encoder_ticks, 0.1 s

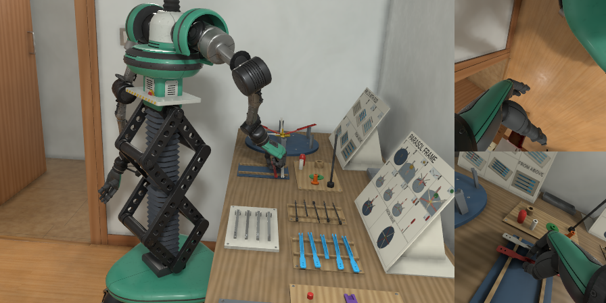R joints -20 77 -39 122 -14 -52 131, 290 -330 781, 16 21 -96, 77 -64 -1, 2, tips 15 34 125, 16 58 126, 6 44 74, -10 40 66, -22 39 59. L joints -21 13 -3 31 3 -36 32, -163 356 489, -84 -16 -51, -37 -53 76, 96, tips 15 12 123, 21 -106 124, 4 -106 125, -13 -107 122, -28 -104 102. Torso joints 349. Base. Camera -861 -1580 1426, 56 76 -33, 81 -58 4
1819,2926,1610,3437,1892,1457,3538,2,15,34,125,16,58,126,6,44,74,-10,40,66,-22,39,59,1811,2196,2009,2403,2085,1641,2410,96,15,12,123,21,-106,124,4,-106,125,-13,-107,122,-28,-104,102,349,0,0,2048

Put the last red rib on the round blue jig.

1820,2926,1611,3437,1895,1457,3537,0,15,37,124,17,53,126,6,43,75,-10,40,66,-21,40,59,1810,2196,2009,2404,2085,1641,2410,96,15,12,123,21,-106,124,4,-106,125,-13,-107,122,-28,-104,102,349,0,0,2048
